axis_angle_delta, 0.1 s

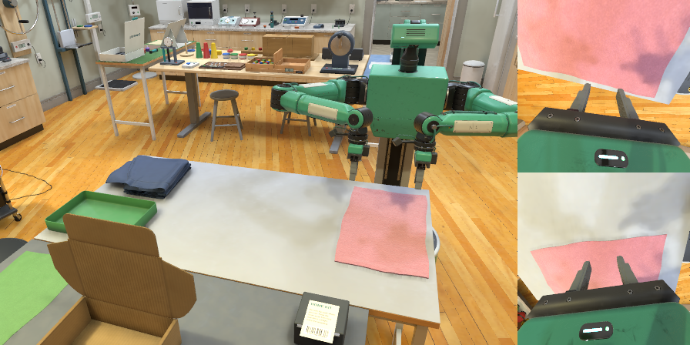R 617 -158 143, 16 -1 -99, -99 1 -16, 50. L 623 63 142, 17 -1 -99, -99 1 -17, 50. Base. Camera 1943 -71 854, -83 -28 -47, -30 95 -3

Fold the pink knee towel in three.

right position: 0.0 0.9 -3.1; rotation: 0.06 0.99 -0.15 3.3
left position: 0.1 1.1 -3.1; rotation: 0.06 0.99 -0.15 3.3
base: 0.0 0.0 0.0
